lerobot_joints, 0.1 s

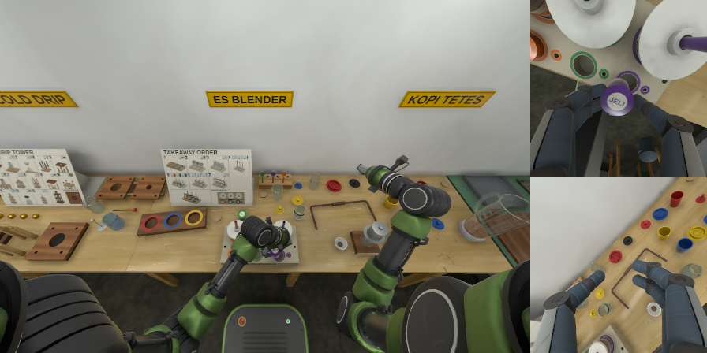R joints 29 3 139 43 -86 109, 524 -367 364, 63 -25 -74, -60 -76 -25, 38, tips 0 -28 146, 12 27 147, -12 27 147. L joints -37 -7 117 23 -77 145, 358 -41 117, -1 1 -100, 28 -96 -1, 33, tips 0 25 145, 12 -25 147, -12 -25 146. Torso joints 676. Base. Head 0 52. Camera 108 -2 896, 62 0 -78, 0 -100 0
{"right_j1.pos": 28.8, "right_j2.pos": 2.6, "right_j3.pos": 139.3, "right_j4.pos": 42.7, "right_j5.pos": -86.3, "right_j6.pos": 109.2, "right_grip.pos": 30, "right_thumb_x.pos": 0.0, "right_thumb_y.pos": -28.1, "right_thumb_z.pos": 145.9, "right_index_x.pos": 11.5, "right_index_y.pos": 26.9, "right_index_z.pos": 146.6, "right_middle_x.pos": -11.5, "right_middle_y.pos": 26.6, "right_middle_z.pos": 146.7, "left_j1.pos": -37.3, "left_j2.pos": -7.4, "left_j3.pos": 117.2, "left_j4.pos": 22.7, "left_j5.pos": -77.4, "left_j6.pos": 145.4, "left_grip.pos": 26, "left_thumb_x.pos": 0.0, "left_thumb_y.pos": 25.1, "left_thumb_z.pos": 144.6, "left_index_x.pos": 11.5, "left_index_y.pos": -24.6, "left_index_z.pos": 146.5, "left_middle_x.pos": -11.5, "left_middle_y.pos": -25.4, "left_middle_z.pos": 146.2, "t1.pos": 676.3, "forward.pos": 0.0, "left.pos": 0.0, "turn_left.pos": 0.0, "pan.pos": -0.1, "tilt.pos": 51.6}

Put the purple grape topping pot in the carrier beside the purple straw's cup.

{"right_j1.pos": 28.8, "right_j2.pos": 2.6, "right_j3.pos": 139.3, "right_j4.pos": 42.7, "right_j5.pos": -86.3, "right_j6.pos": 109.2, "right_grip.pos": 30, "right_thumb_x.pos": 0.0, "right_thumb_y.pos": -28.2, "right_thumb_z.pos": 145.8, "right_index_x.pos": 11.5, "right_index_y.pos": 26.6, "right_index_z.pos": 146.5, "right_middle_x.pos": -11.5, "right_middle_y.pos": 26.7, "right_middle_z.pos": 146.6, "left_j1.pos": -39.3, "left_j2.pos": -5.5, "left_j3.pos": 114.0, "left_j4.pos": 22.6, "left_j5.pos": -75.4, "left_j6.pos": 145.4, "left_grip.pos": 15, "left_thumb_x.pos": 0.0, "left_thumb_y.pos": 18.3, "left_thumb_z.pos": 142.5, "left_index_x.pos": 11.5, "left_index_y.pos": -19.0, "left_index_z.pos": 145.3, "left_middle_x.pos": -11.5, "left_middle_y.pos": -19.0, "left_middle_z.pos": 144.6, "t1.pos": 676.4, "forward.pos": 0.0, "left.pos": 0.0, "turn_left.pos": 0.0, "pan.pos": -0.1, "tilt.pos": 51.6}
